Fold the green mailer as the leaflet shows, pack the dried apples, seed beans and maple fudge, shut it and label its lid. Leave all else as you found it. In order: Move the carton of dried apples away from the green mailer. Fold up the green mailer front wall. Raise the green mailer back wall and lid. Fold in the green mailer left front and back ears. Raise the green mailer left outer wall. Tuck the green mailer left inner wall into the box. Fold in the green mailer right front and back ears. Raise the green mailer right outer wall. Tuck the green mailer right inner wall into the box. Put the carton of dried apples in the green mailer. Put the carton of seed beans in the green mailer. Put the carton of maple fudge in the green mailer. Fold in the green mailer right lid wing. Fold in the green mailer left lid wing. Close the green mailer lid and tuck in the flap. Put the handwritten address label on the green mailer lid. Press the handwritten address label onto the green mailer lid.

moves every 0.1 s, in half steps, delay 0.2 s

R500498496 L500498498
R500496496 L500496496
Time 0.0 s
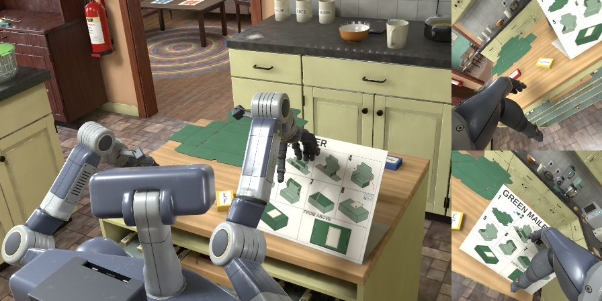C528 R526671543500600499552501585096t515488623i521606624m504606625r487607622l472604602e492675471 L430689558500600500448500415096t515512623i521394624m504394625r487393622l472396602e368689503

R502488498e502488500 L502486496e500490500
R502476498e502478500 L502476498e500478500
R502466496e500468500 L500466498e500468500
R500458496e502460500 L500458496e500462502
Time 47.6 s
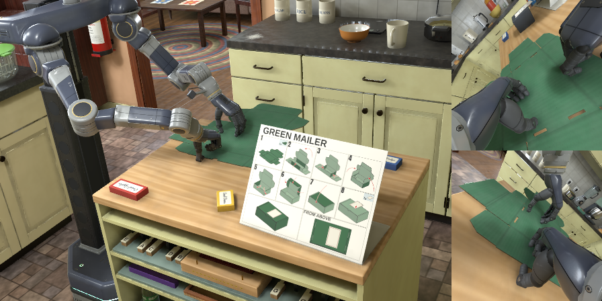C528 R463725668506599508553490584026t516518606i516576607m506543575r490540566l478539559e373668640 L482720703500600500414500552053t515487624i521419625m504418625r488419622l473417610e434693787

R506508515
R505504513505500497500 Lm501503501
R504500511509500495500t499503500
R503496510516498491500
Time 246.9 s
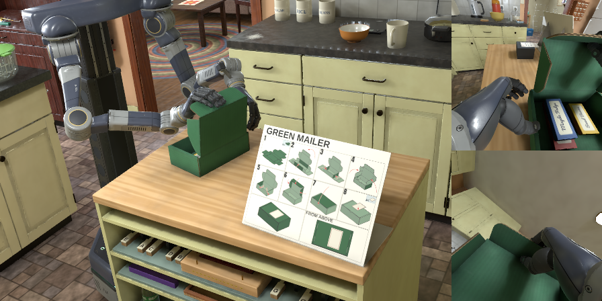C528 R480669649583507445509400500000t516540623i520552625m505551624r488549622l472551609e360681658 L492703683465576444414499552069t516495624i521411625m504411625r487411622l472410609e447704780

R492486509527502523500t500501500i500499500m500499500r500499500l500500501
R489480509532502528500t500499500i500502500m500501500r500501500l500501500 Lt481497498
R492478506533502529500t500498500i501503500m500503500r500503500l500503500e491496495
R496480504533500532500t500498499i500504500m500504500r501505500l499504500e505476483 Lt481497498
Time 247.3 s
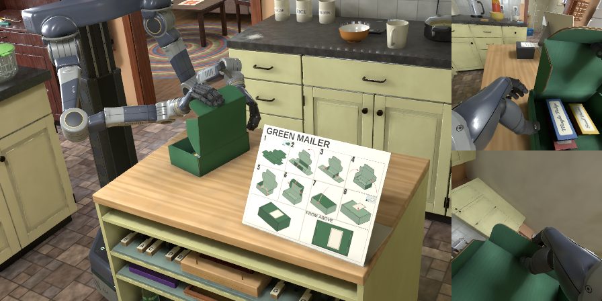C528 R479668650581524446521403487000t516538624i520553625m505552625r487550622l472552610e357682658 L492703683465576444414499552069t516495624i521411625m504411625r487411622l472410609e447704780

R499484501535500533500t500495499i500509500m500509500r501508500l500513500e515460473
R503490500536500535500t500486499i500516500m500515500r500516500l501523499e525448468
R504498498535500536500t499477500i501522500m500519501r500526500l501525499e530440468
R507504496535500536500t499474500i501526500m499527501r499529500l500525499
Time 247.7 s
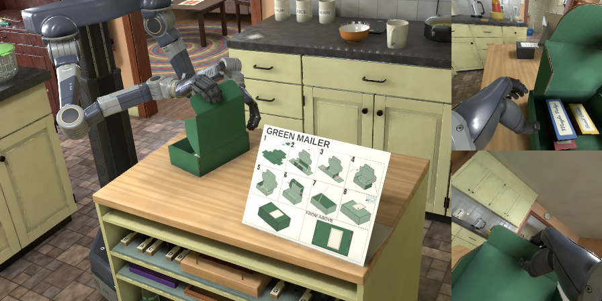C528 R478666651569560459545420460017t516530624i520563625m505561624r488559622l472565610e359674653 L492703683465576444414499552069t516495625i521411625m504411625r487411622l472410609e447704780

R506508494533502537500t499477500i500524500m499522501r500522500l500521497
R500512497522510546500t500485500i500516500m499519500r500516499e548428485
R492514500510516554500r500509499
R489516506511510546500 Lt482498497
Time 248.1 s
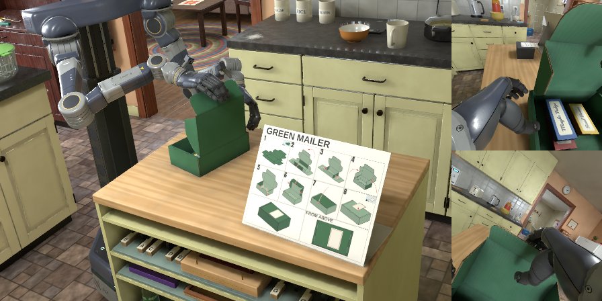C528 R478668651551582473562444445071t515503624i521591625m504587626r488588622l472593608e364665649 L492703683465576444414499552069t516495625i521411625m504411625r487411622l472410609e447704780

R489518509519504535500 Lt483498497
R489516509520502525500r500501500
R490512510519500521500
R483504517513500515500
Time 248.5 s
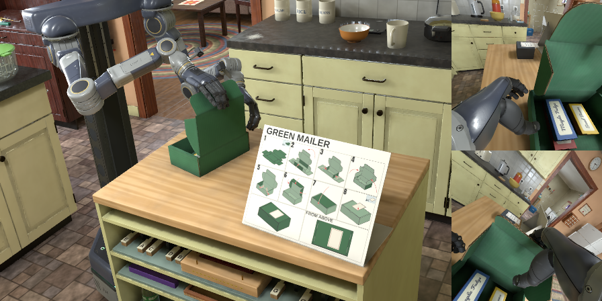C528 R474672652521596481572472436081t515498624i521595625m504595625r488595622l472596607e374654649 L492703682465575444414499552069t516495624i521411625m504411625r487411622l472410609e447704780

R476500525509500511500e500490497
R472500529506500506500 Lt484497498
R472502529504500504500 Lt484497499
R472504529504500504500
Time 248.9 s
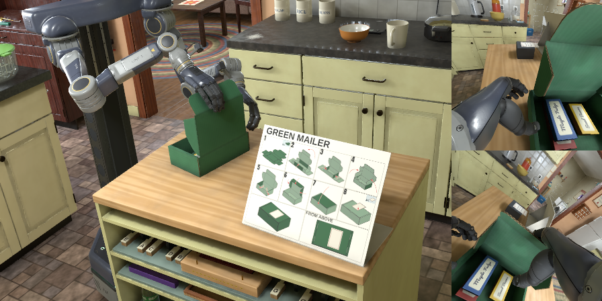C528 R470673657511599490574485435082t515498624i521595625m504595625r488595622l472596606e376652649 L492703682465576444414499552069t516495624i521411625m504411625r487411622l472410609e447704780

R474508527504500507500
R474510527504500507500
R474510527504500504500i500498500 L499518501
R474514527504500504500e491506497 L499506501
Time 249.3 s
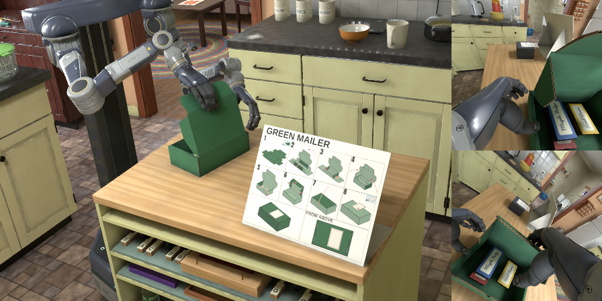C528 R464674663508599493574490434083t515498624i521596625m504596625r488595622l472596606e375653649 L492703683465576444414499552069t516495624i521411625m504411625r487411622l472410609e447704780

R475516526504500507500 L500494503t485498498
R476516525504500507500i500497501 L509488511
R476516525504500504500 L516486518t491499499
R478518523504500504500i500497501m501498500 L516486507t508501501
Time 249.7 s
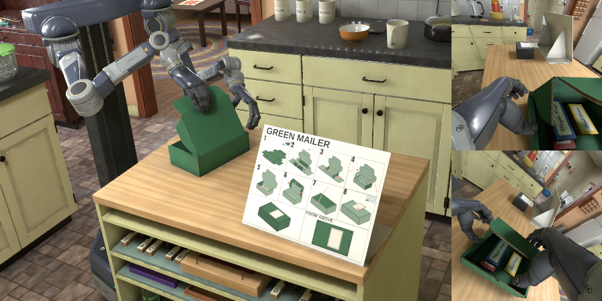C528 R458678669504600496575495434083t515498624i521596625m504596625r488595622l472596606e373655649 L493702683466576445414499552067t503493623i521411625m504411625r487411622l472410609e448704780

R479520522503500506500i500497501 L514494494t512502501
R482522519504500507500 L505500491t511501501
R486522514i500497500 L497502492
R490514507503500503500 L491504492t503500500
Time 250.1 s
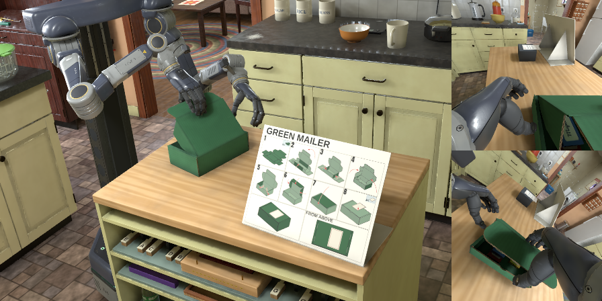C528 R454681673501600498575498434082t515498624i521595626m504595625r488595622l472596606e373657649 L496701683467576445415500552068t511495624i521411625m504411625r487411622l472410609e450703780

R494506503i501498500m499501500 L489508492
L489514495
Ri500499500 L493518496
R499500501 L497520500
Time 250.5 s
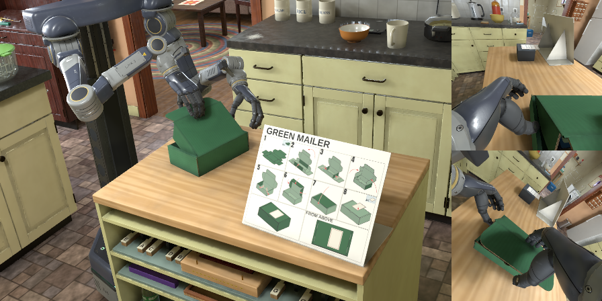C528 R453684674499600500575501433081t515498624i521594626m504594625r488595622l472596606e372659650 L494702681466576445415500552069t515495624i521411625m504411625r487411622l472410609e449703779

L497522500
Ri500499500 L496520499t495499500
L494518497t492499501
Lt490499501
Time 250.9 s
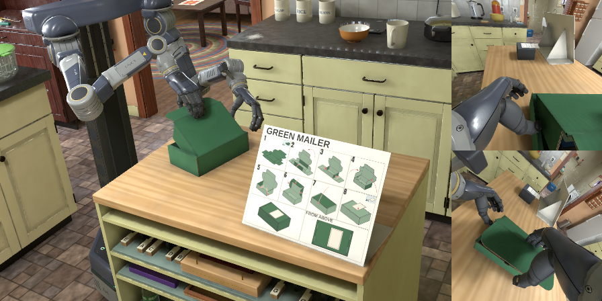C528 R452684675499600500575501433082t515498624i521595625m504595625r488595622l472596606e372659650 L494704682466576444415500552070t521496624i521411625m504411625r487411622l472410609e448703779

Lt489498500
R500502500t500499500i500500501m500502500r500502500l500501499 Lt488498500
R511508503504500504500i500501500 Lt487498500
R524514504507500507500i500501500l500501500 Lt486498500
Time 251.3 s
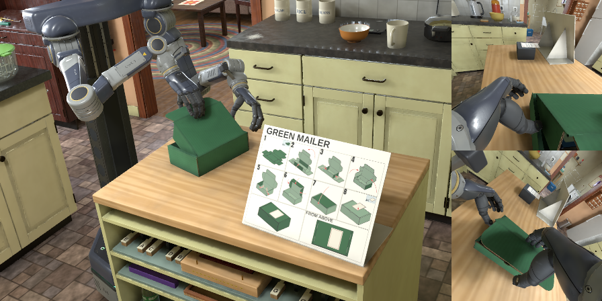C528 R453684675499600500575501433082t515498624i521595625m504595625r488595622l472596606e372659650 L495704682466576444415499552070t521496624i521411625m504411625r487411622l472410609e448703779

R520518502496500496500l500501500e507502504 Lt485498499
R510522498485500483500e486512497 Lt484498499
R507524493484500479500t500501501i501499501e476520496 Lt483497499
R511526486487500485500m501499500
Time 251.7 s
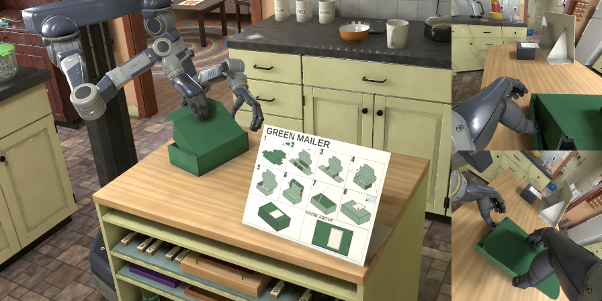C528 R456687675500600499575499433086t515496624i521597625m504597625r488597622l472597606e375659651 L494704681465576444415499552070t520496625i521411625m504411625r487411622l472410609e448703779

R517528480496500496500t501504501 Lt483498498
R524526475506500506500t501507502 Lt483498498
R525522474513500515500t500513503i500496501m500497501r500495500l500498501 Lt482499498
R522522474517500522500t500514503i499493501 Lt481499498
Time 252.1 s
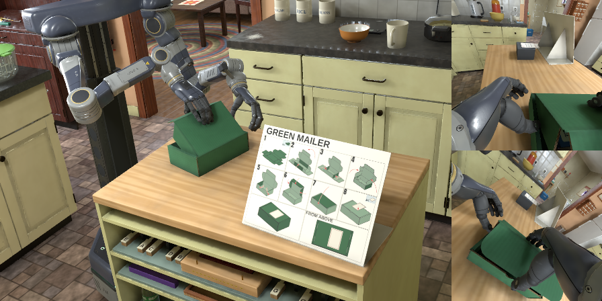C528 R459691672509599492574488434094t515490623i522600625m504598625r488597622l473596607e371662651 L494704681465575444415499552068t518494625i521411625m504411625r487411622l472410609e448703779

R519526477516502518500t500517503r500499500
R515530481512502511500t499515503r500499500 Lt481499498
R507528490509500508500i500493502m500494501
Rt500510502i501493502 Lt480498497
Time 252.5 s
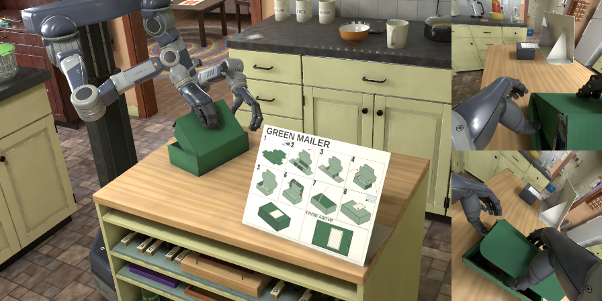C528 R464693668500600500574499433093t515492624i521601625m504600625r488596621l472594608e375661652 L494703681466575444414499552068t518495624i521411625m504411625r487411622l472410609e448703779

Rt499507501r500498501
Rr500497501 Lt479498497
hold
Rr500499500 Lt479498498
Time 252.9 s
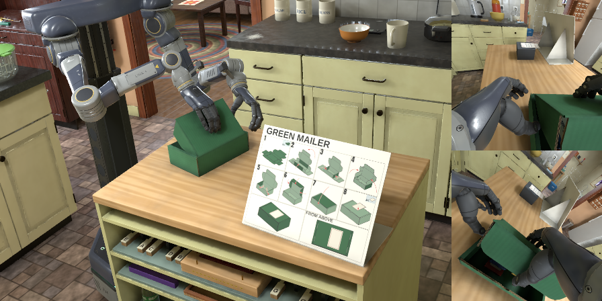C528 R464694667500600501575501434088t515497625i521600625m504598625r488595621l472594608e375661652 L494703681465575444414499552069t517495624i521411625m504411625r487411622l472410609e449703779

hold
R499514501504500507500 L499522501
L500524503t479498497
L500524506
Rr500499500 L502524507
hold
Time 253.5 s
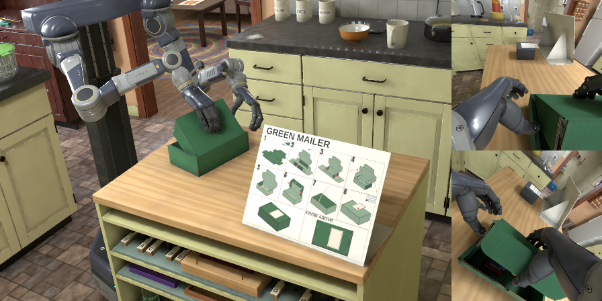C528 R464694667499600500575501433087t515496625i521599625m504598625r488594621l472594608e375661652 L494703681465575444414499552069t516495624i521411625m504411625r487411622l472410609e449703779

hold
R493514507494500494500r500498500
R490516510484500482500e474516495 Lt478498498
R489512512480500478500
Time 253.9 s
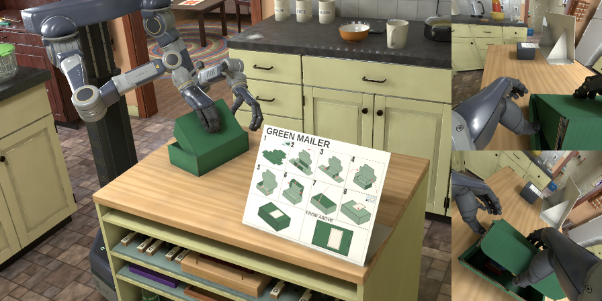C528 R464695667500600500575500433087t515497625i521599625m504598625r488594621l472594608e375661652 L494703681465575444414499551069t517495624i521411625m504411625r487411622l472410609e448703779

R486504514481500479500 Lt478497498
R481492520487500485500
R475482526493500490500i500495501m499497500r500499500 Lt478497497
R475476526500500500500
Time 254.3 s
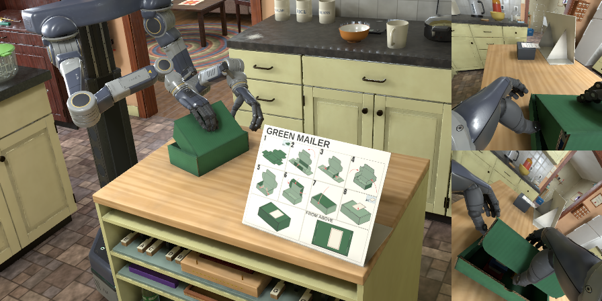C528 R462696668516597485573478435083t514499625i522597626m504596625r488593621l472594608e370665652 L494703681465575444414499551069t517495625i521411625m504411625r487411622l472410609e449703779

R481474523507500510500 Lt479497497
R486472517516500518500e521476498
R489472514523500525500e527470498
R495474509525500529500i500494501m501496500e530470501
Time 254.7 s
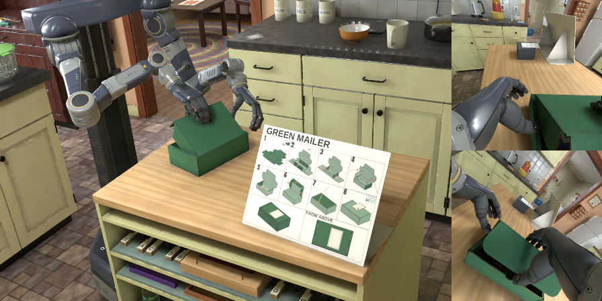C528 R458690673515598486573480435084t515499625i522598626m503597625r488593621l472594608e369665651 L494703681465575444414499551069t517495625i521411625m504411625r487411622l472410609e448703779

R500480503525500529500e530474504
R507486496525500529500
R513494490525500529500
R522504480525500529500t500506501 Lt480498497
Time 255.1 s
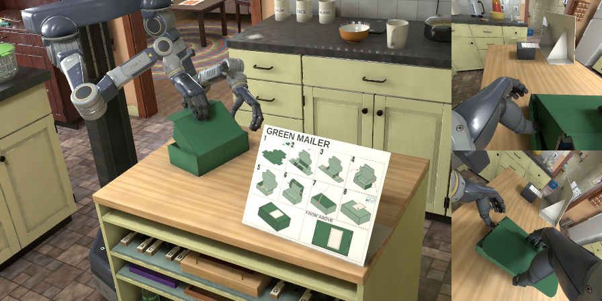C528 R456685675492599507574510433088t515496625i522599626m504598625r488592621l472594608e377658652 L494703681465575444414499551069t517495625i521411625m504411625r487411622l472410609e448703779

R528516474525500526500i500495501
R521518478517500519500t500515503m500498501
R511514488t500513502i499499500r500504500l500504498 Lt480500497
Rt500497499i499503499m500503500r500505500
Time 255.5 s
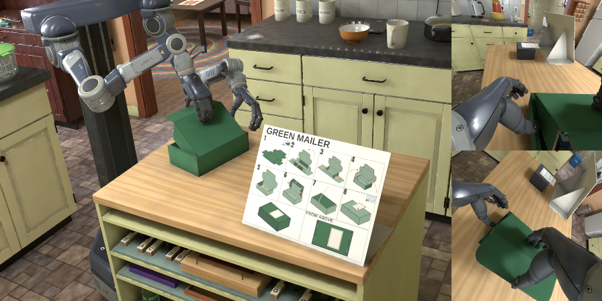C528 R459685672476595521570532436082t515497625i522594627m504594625r488592621l472594608e383655654 L494703681466575444414499551068t518494624i521411625m504411625r487411622l472410609e448703779

Ri499504499 Lt479497498
Ri500505499
Ri500503499 Lt479497498
R501500501 L501500501500500500500
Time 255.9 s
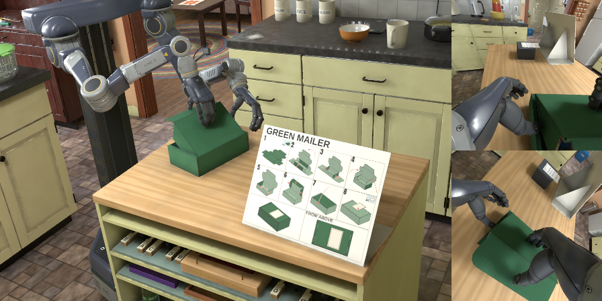C528 R460686671474594522570534437084t515498624i521597626m504597625r488597621l473595607e384654654 L494704681465575444414499551069t518495624i521411625m504411625r487411622l472410609e448703779

Ri500499500
hold
Lt508501501
Ri500499500 L496496502t515502502
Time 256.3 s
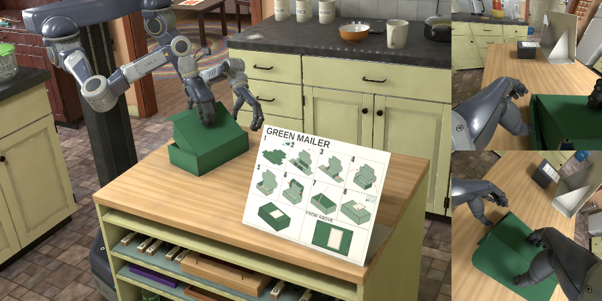C528 R461686671474594522570534437085t515497624i521597625m504597625r488597621l473595607e384654655 L495704681465575444414498551067t498493622i521411625m504411625r487411622l472410609e449703779

R496500502 Lt515502502
L497500500t510501501
R497502500m501499500 L496504502500500497500
R494502500i501499500 L496508502
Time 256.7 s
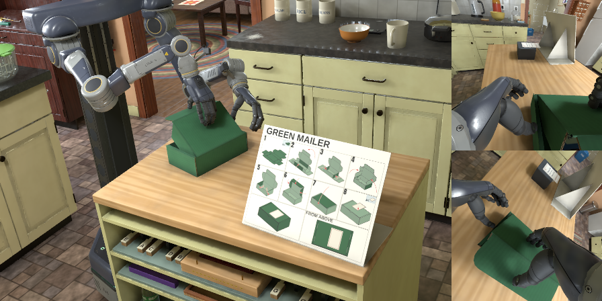C528 R461685671474594522570534437085t515497624i521597625m504597625r488597621l473595607e384654655 L495704681465575444414499551069t513495624i521411625m504411625r487411622l472410609e448703779

R493502499501500499500m500498500 L494508500501502499500
L492510500503502497500
Ri500499501m500498501 L492512500501502496500
R494500500 Lt497501500
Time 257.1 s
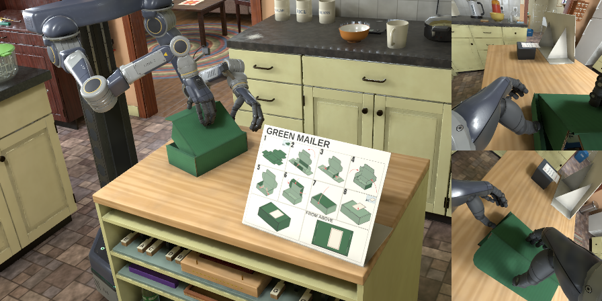C528 R460686671475594523570534437085t515497624i521597625m504597625r488597621l473595607e383655654 L495704682466576445415500552069t517495624i521411625m504411625r487411622l472410609e448703780

Rm500498501
R497502500500500500500 Lt495502500
R497502500 Lt494502500
Rm499498500 Lt493502500
Ri499499500 Lt492502500
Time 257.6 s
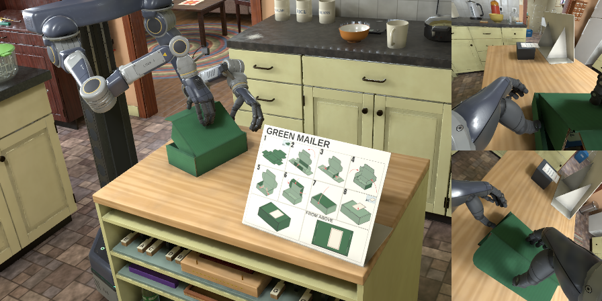C528 R460686671475594522570533437085t515497624i521596626m505597626r488597621l473595607e383655654 L495705682466576445415500553068t519494624i521411625m504411625r487411622l472410609e448703780

R494502497499502499500 L491500497t492502500
R491506497496502496500 L491486497t491502500
R491506497496502496500i500499499 L487482496
L483488498500502497500t500501500
Rm500499499 L484504499t504499500
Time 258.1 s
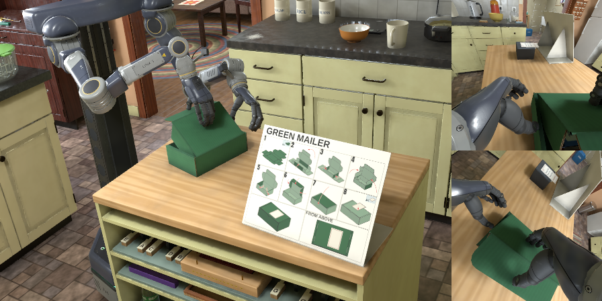C528 R459687670477595521570531436084t515497624i521596626m504596626r488597621l473595607e381656653 L494703682466577445415500553070t511496624i521411625m504411625r487411622l472410609e448703779

Rt500501500i500501500 L493512499499502499500
R499502501499500499500 L496518499t504499500
R497504500497500494500 L496524499
R497508500494500492500 L493524496t501498500
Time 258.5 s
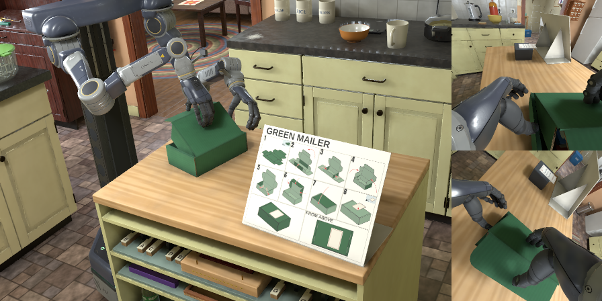C528 R459687670478595520570530435084t515497624i521595625m504596625r488597621l473595607e381656653 L492703682466577446416501554070t513496624i521411625m504411625r487411622l472410609e447703779

R499512499490500487500m500500501
R499516499488500486500m500501501 Lt497497500
R498516496488500486500 Lt496497500
R500516497490500490500t501501501m500501500 Lt493497500
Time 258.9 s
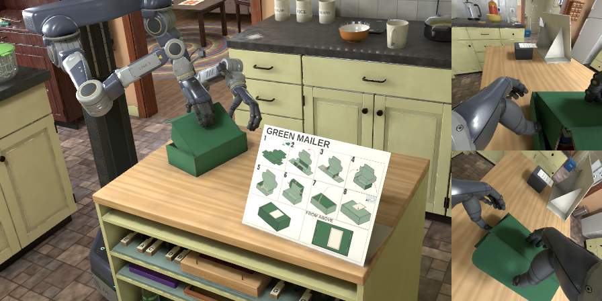C528 R459688671484597515572522434084t514497624i521596625m504595625r488597621l473595607e379658653 L493704682465576446416501554071t519497624i521411625m504411625r487411622l472410609e447704780

R503516494493500493500
R504518493496500493500t501502501 Lt492496501
R505516491496500493500t501504501 Lt491496501
R507514490494500494500 Lt490496500
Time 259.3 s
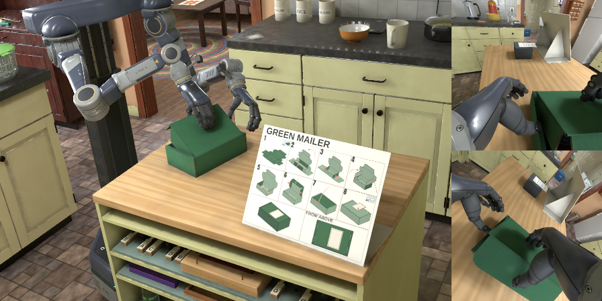C528 R460692670491599508573512433087t515495624i521596625m504596625r488597621l473595607e376661653 L492704682465576446416500555070t520496624i521411625m504411625r487411622l472410609e447704780

R507514490496500496500t501506501 Lt490496500
R505512491t501507501 Lt489496500
hold
Rt501508501 Lt489496499
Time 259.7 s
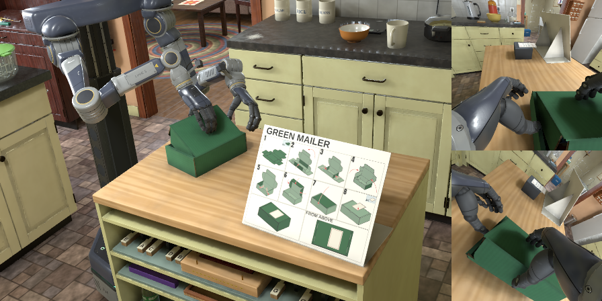C528 R461695668495600505574507433088t515494624i521596625m504597625r488597621l473596607e375663653 L492704682465576446416500554069t518496624i521411625m504411625r487411622l472410609e447704779

Lt488496499
Rt501508501
Lt488495499
Rt500508501i500501501 Lt487495499
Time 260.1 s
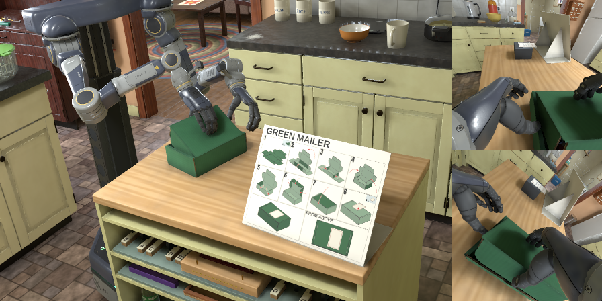C528 R462695667495600505574507433086t515496624i521596625m504597625r488597621l473596607e375664653 L492704682465576445416500554069t517496624i521411625m504411625r487411622l472410609e447703779

hold
hold
Ri501499500 Lt487495499
R498506496496500496500t500505501i501501500m500501500r500502500l499503499e491498495 Lt486495499
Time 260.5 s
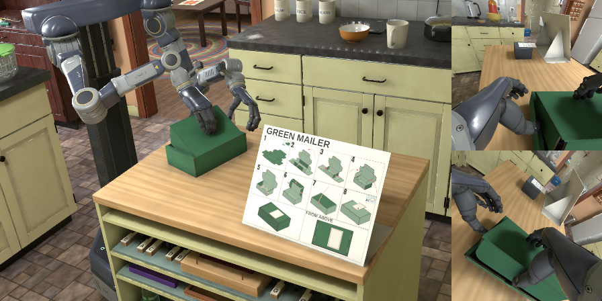C528 R462695667495600505574507433086t515497624i521598626m504597625r488597621l473596607e375664653 L492704682465576445416500554069t517495624i521411625m504411625r487411622l472410609e447703779

R496516493488500486500
R494522494483500481500
R493520499483500481500 Lt485495499
R494516500487500485500i499499500
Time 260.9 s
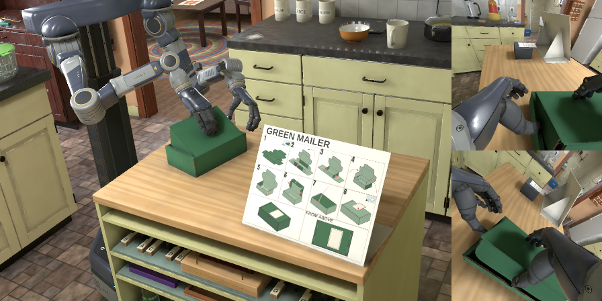C528 R461697667501600499574498433088t517495624i522599626m504598625r488598621l472599605e371666652 L492704682465576445416500554069t517495624i521411625m504411625r487411622l472410609e447704779

R496514502491500492500
R496508502t498507501 Lt485495499
R494506503500500500500t497506501
R490504507503500503500 L496518496
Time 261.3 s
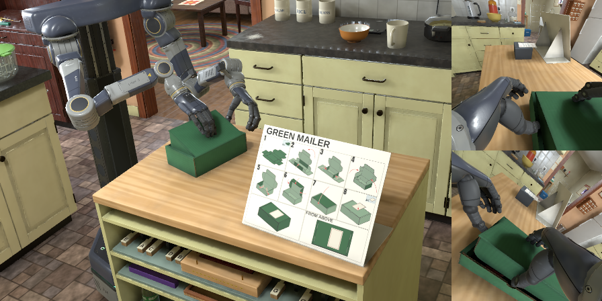C528 R461700667510599491573487433087t517496624i521598626m504598625r488599621l472599605e368669653 L492703682465576445416500554069t516495624i521411625m504411625r487411622l472410609e447703779

R485504513501500501500i500499500 L493514493
R481510517497500497500 L496506493
R479518519490500490500i500496500 L500496500
R479526519487500485500t499499500i500494501m500493501e475522506 L506484508t489494499
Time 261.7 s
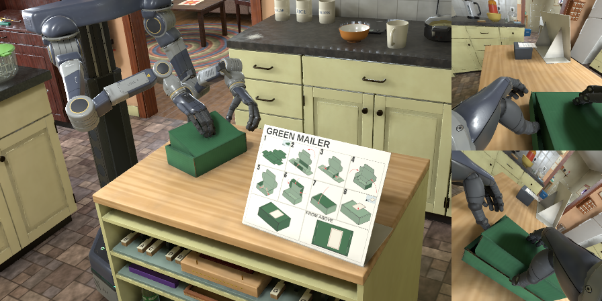C528 R459701669511599491573486433088t515499625i521601625m504602625r488599621l472599605e366671653 L491703681465576446416500554069t513496624i521411625m504411625r487411622l472410609e448703779

R485528516487500485500t501496500i500494501m500493501e476520505 L513470515t501498500
R489526512488500486500t501496500i500495501m501493501 L520464522t511503501
R492526509488500489500t501497499 L525466526t512504501
R493520507491500492500i500497500m501494500 L520474522
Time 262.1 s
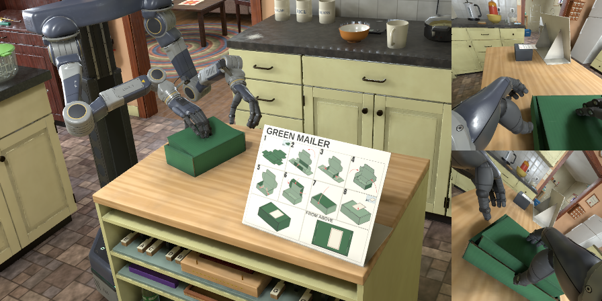C528 R456704671520596482571473435087t514498625i521599625m504600625r488599621l472599605e362675654 L493700682466577446416501554064t503491624i521411625m504411625r487411622l472410609e449703779

Rt501499499 L509488511
R496490504m500495500
R493456504i501500500 Lt501501500
R486430500i500502500m499501500e507474484 L499498501
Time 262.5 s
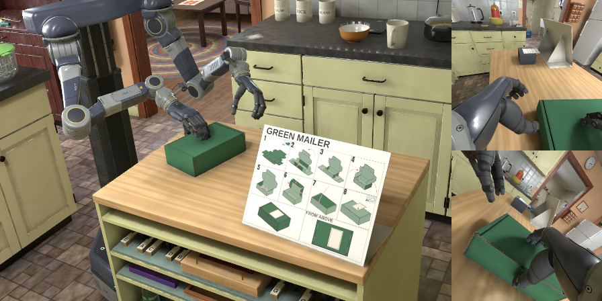C528 R456708672527593475568463437086t515495624i521595625m505597625r488599621l472599605e359678656 L497695686466577446416501554068t514494625i521411625m504411625r487411622l472410609e452701779

R476426493i500503500m499503500e495470479
R464432485m500504500e481474479
R454438478e468478478
R460452481e470482482
